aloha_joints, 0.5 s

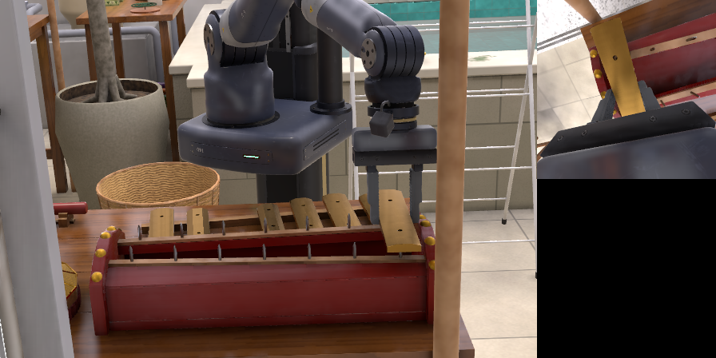R joints -49 67 34 -4 71 23, 517 508 125, 15 7 -99, 45 -89 0, 44. Torso joints 472. Base. Camera 1581 895 585, -83 -45 -34, -47 88 -5
[-0.859, 1.167, 0.589, -0.068, 1.237, 0.407, 0.40, 0.472, 0.000, 0.000, 0.000]

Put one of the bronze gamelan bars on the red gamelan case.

[-0.859, 1.178, 0.602, -0.070, 1.212, 0.412, 0.22, 0.473, 0.000, 0.000, 0.000]
